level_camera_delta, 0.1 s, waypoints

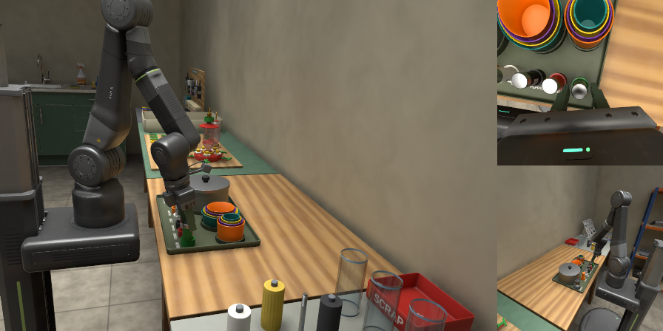R -142 462 973, 21 97 14, 53 0 -85, 40. Base. Camera 533, 2 28 96, 100 -6 0

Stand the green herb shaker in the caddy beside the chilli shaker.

R502448485500500500540 B500500500
